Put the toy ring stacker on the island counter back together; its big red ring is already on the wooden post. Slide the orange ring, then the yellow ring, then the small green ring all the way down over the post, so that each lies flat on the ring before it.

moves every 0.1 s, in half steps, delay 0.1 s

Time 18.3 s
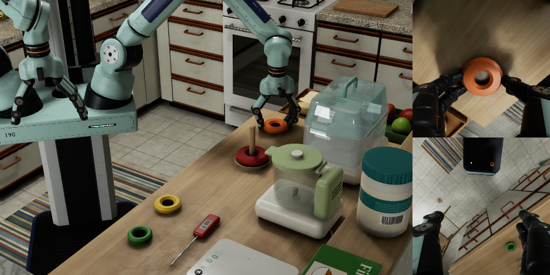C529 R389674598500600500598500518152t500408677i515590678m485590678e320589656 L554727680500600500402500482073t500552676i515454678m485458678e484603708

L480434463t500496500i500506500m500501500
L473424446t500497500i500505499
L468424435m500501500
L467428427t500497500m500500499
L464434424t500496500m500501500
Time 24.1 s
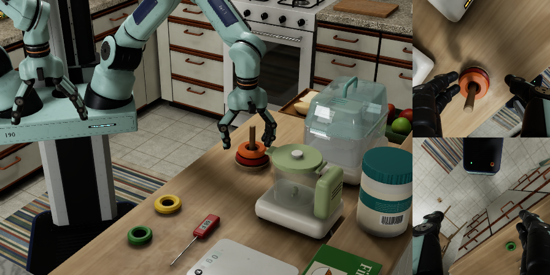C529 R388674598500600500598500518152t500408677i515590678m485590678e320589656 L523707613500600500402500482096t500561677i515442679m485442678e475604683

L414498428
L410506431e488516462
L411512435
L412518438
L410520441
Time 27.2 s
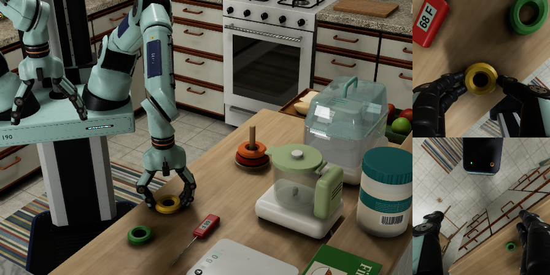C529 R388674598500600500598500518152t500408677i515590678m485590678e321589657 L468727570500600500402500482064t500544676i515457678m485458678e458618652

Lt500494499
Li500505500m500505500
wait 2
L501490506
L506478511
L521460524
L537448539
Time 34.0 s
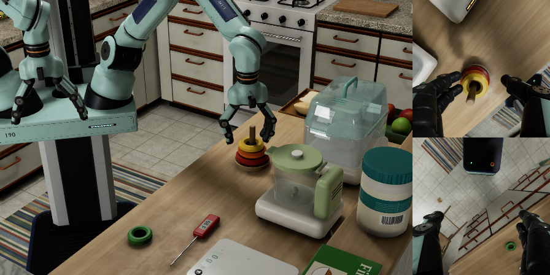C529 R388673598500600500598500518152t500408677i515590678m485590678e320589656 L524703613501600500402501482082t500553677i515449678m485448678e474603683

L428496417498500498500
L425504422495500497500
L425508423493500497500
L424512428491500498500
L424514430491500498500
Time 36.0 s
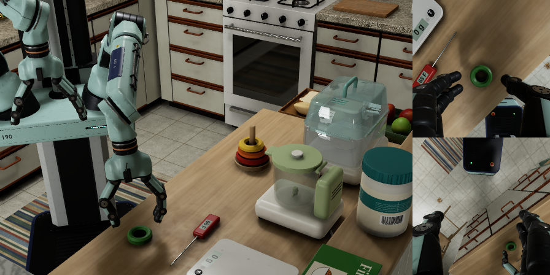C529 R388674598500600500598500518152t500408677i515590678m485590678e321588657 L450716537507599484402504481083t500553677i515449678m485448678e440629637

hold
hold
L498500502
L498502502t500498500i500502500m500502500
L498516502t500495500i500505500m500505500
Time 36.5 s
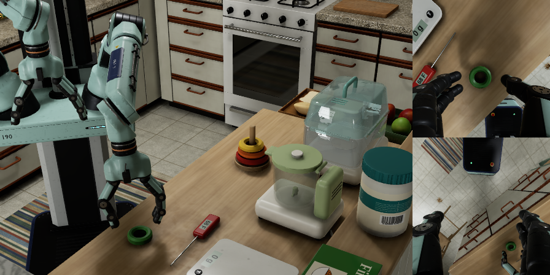C529 R388674598500600500598500518152t500408677i515590678m485590678e321588657 L450716537507598484402504481083t500553677i515449678m485448678e440629637

L499530504t500492500i500509500m500509500
L499542504t500489500i500511500m500511500
L498544502t500489500i500511500m500511500
L497538505t500493499i500505499m500505499
L499526504t500499500i500501500m500501500
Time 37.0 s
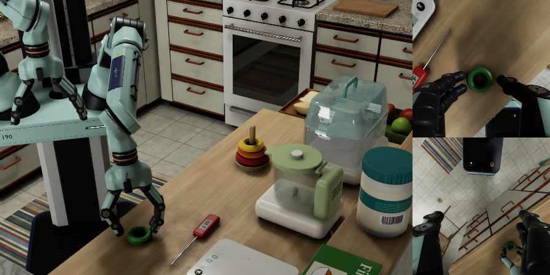C529 R388674598500600500598500518152t500408677i515590678m485590678e321588657 L450724537507598484402504481061t500542677i515459678m485459678e441632636

L499514504t500499500i500502500
Lt500493499i500505500m500505500
Lt500485497i500511498m500512498
Lt500478494i500516496m500517496
Lt500481495i500515497m500514497
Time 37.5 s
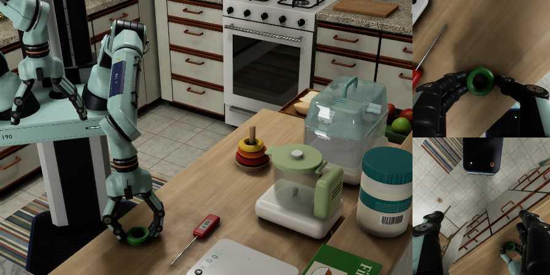C529 R388674598500600500598500518152t500408677i515590678m485590678e321588657 L450727537507598484402504481054t500538676i515463678m485462678e441633635

Lt500484496i500513498m500513498
Lt500486497i500511498m500511498
Lt500488497i500510498m500510498
L499500504t500489498i500509499m500509499
L502500508t500490498i500508499m500508499
L504502509
L506502511t500491499m500508499
Li500507499m500507499
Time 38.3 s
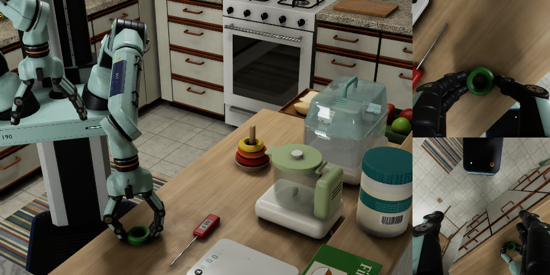C529 R388674598500600500598500518152t500408677i515590678m485590678e321588657 L450727537507598484402504481054t500538676i515463678m485462678e441632636

hold
Lt500491498m500506499
Lt500492498i500506499
L499500504t500493498i500505499m500505499
L504492507
L509480514t500492499i500506499
L523464534t500491499i500507499m500507499
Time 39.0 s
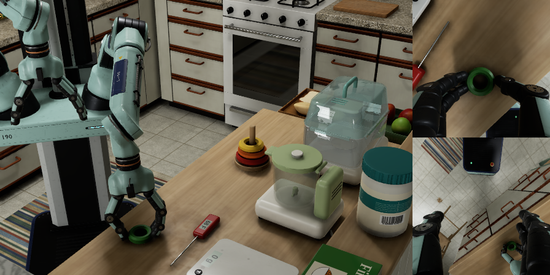C529 R388674598500600500598500518152t500408677i515590678m485590678e321588657 L451727538507598484402504481054t500539676i515463678m485462678e442631637

L539452553t500490498
L554446566e542454546
L562448575t500491498
L565454581
L564456581t500492499i500506499m500506499
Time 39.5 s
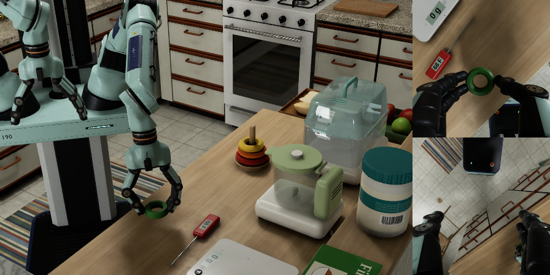C529 R388674598500600500598500518152t500408677i515590678m485590678e321589657 L463715552508598483402504481054t500538677i515463678m485462678e451617649

L566458582t500493499
L568460582
L570462584
L568464582
L568466582
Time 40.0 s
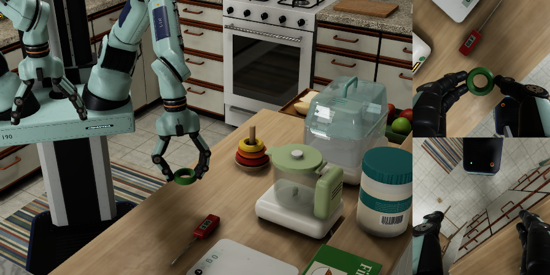C529 R388674598500600500598500518152t500408677i515590678m485590678e321589657 L482704573507598483402504481054t500539677i515463678m485462678e460604668

L568468584
L571470586
L571472586
L571476586
L571478586
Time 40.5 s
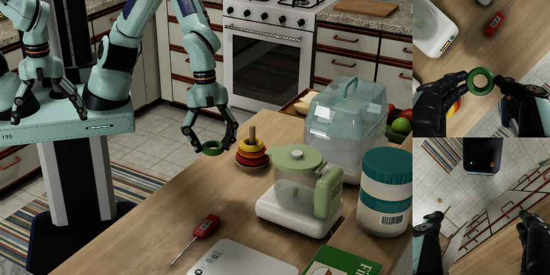C529 R388674598500600500598500518152t500408677i515590678m485590678e321589657 L501695594507598483402504481054t500539677i515463678m485462678e465596686

L571480586
L571484586
L568490584
L565496579
L552502563
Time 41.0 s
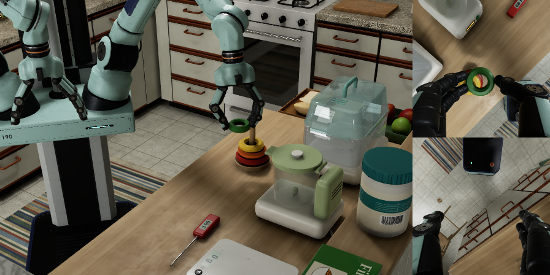C529 R388674598500600500598500518152t500408677i515590678m485590678e321589657 L520691616507598483402504481054t500539677i515463678m485462678e468593700

L534506546
L515504523
L501500506
hold
hold
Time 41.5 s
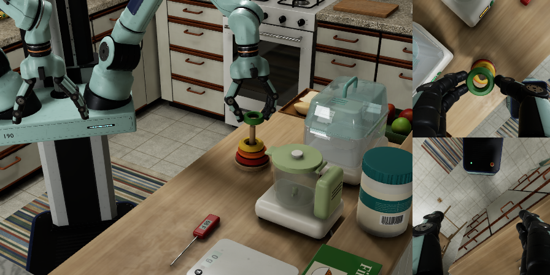C529 R389673599500600500598500518152t500408677i515590678m485590678e321589657 L530692627507598483402504481054t500539677i515463678m485462678e469593703

hold
hold
L491498498
L496500501
L496500501
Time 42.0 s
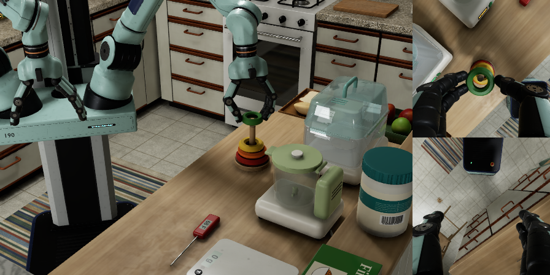C529 R388674597500600500598500518152t500408677i515590678m485590678e320589656 L528691625507598484402504481054t500539677i515463678m485462678e468592703

L496500499
L496500501
hold
hold
hold
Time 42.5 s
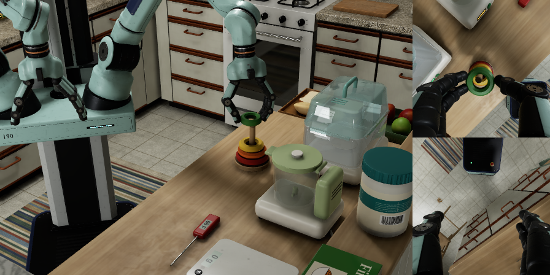C529 R388674598500600500598500518152t500408677i515590678m485590678e321589657 L527691624507598484402504481054t500539677i515463678m485462678e468593703

hold
L496514501
L494530499
L494542499
L494544499
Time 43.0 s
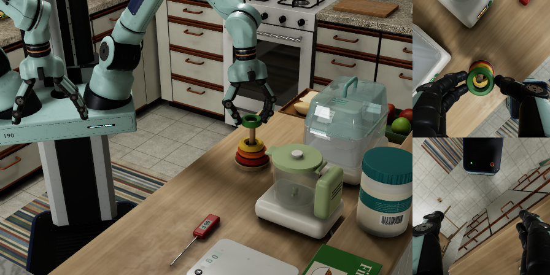C529 R389673598500600500598500518152t500408677i515590678m485590678e321589657 L528694625507598484402504481054t500539677i515463678m485462678e469593702

L491546498
L491544496
L493538497e524520489
L496526501
L499514504
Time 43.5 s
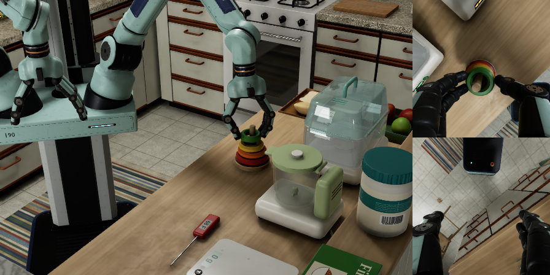C529 R388674598500600500598500518152t500408677i515590678m485590678e320589656 L527706624507598484402504481054t500539677i515463678m485462678e472596698

hold
hold
hold
L496498501
hold
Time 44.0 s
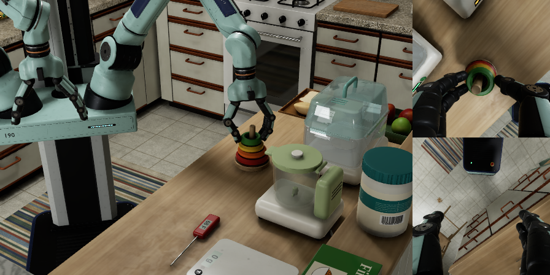C529 R389673598500600500598500518152t500408677i515590678m485590678e320589656 L528708625507598484402504481054t500539677i515463678m485462678e472596698

L496498501
L498500502
L501500506
hold
hold
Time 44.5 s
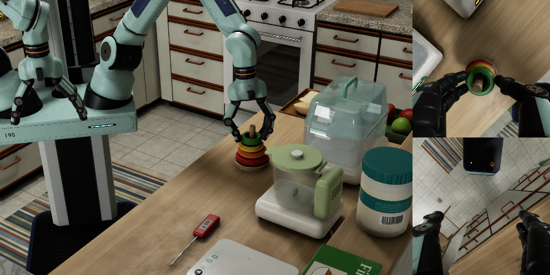C529 R388674598500600500598500518152t500408677i515590678m485590678e320589656 L528708625507598484402504481054t500539677i515463678m485462678e472596699

L498500502
hold
Lt500495499i500504499m500504499
L496502499t500499500i500501500m500501500
Lt500501500i500499500m500499500
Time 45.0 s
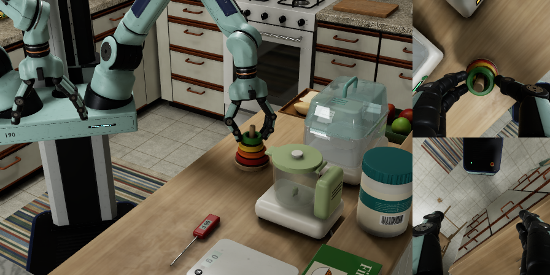C529 R388673598500600500598500518152t500408677i515590678m485590678e320589656 L529708626507598484402504481054t500539677i515463678m485462678e472596699

hold
L496500501t500501500i500499500m500499500
Lt500501500i500499500m500499500
L496498501t500503500i500496500m500496500
L496496501t500507500i500493500m500493500
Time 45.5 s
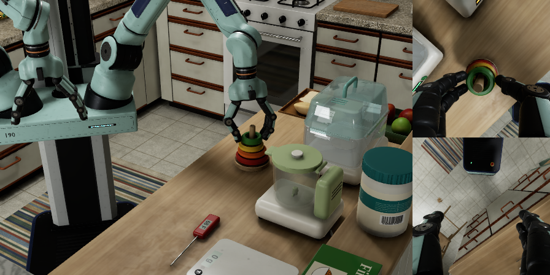C529 R388673598500600500598500518152t500408677i515590678m485590678e320589656 L529708626507598484402504481058t500541677i515461678m485460678e472596699

L496492503t500509500i500490500m500490500
L493480514t500511500i500489500m500489500
L483466526t500511500i500488500m500489500
L465448540t500511500i500488500m500488500
L450438547t500510500i500489500m500490500
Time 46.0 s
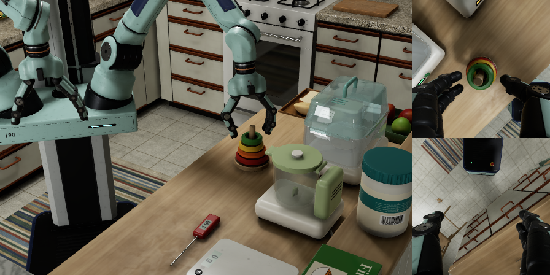C529 R389674598500600500598500518152t500408677i515590678m485590678e320589656 L527704628507598484402504481083t500553677i515449678m485448678e470594702

L437436552
L429440553
L429446551
L432454547
L446468538
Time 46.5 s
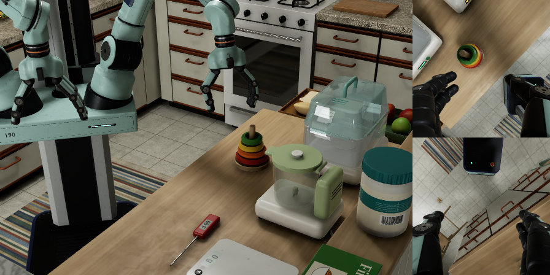C529 R388673598500600500598500518152t500408677i515590678m485590678e320589656 L512688642508598483402505481102t500563677i515438679m485438678e458585722

L464480526
L482492512
hold
hold
hold
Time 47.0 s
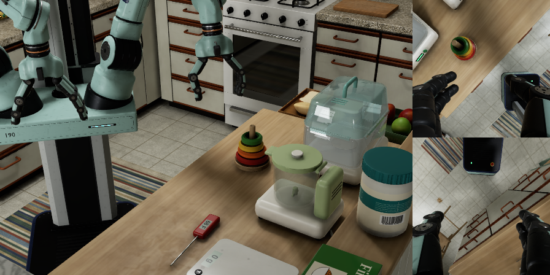C529 R388673598500600500598500518152t500408677i515590678m485590678e320589656 L505683648508598483402504481103t500563677i515438678m485438678e452583730

L496500501
hold
L496502501
hold
hold
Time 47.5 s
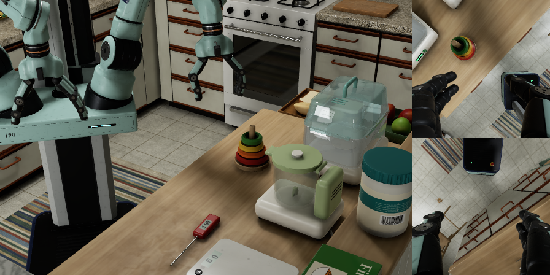C529 R388673598500600500598500518152t500408677i515590678m485590678e320589656 L505683648507598484402504481103t500563677i515438678m485438678e452583730

hold
L498500500
hold
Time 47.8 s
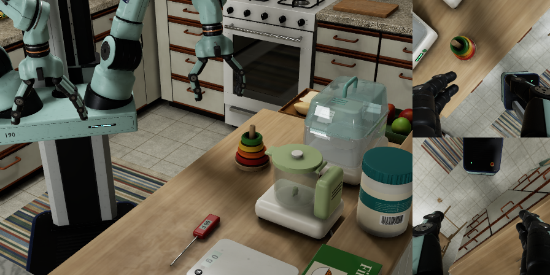C529 R388673598500600500598500518152t500408677i515590678m485590678e320589656 L505683648507598484402504481103t500563677i515438678m485438678e452583730

hold
L496502501
done
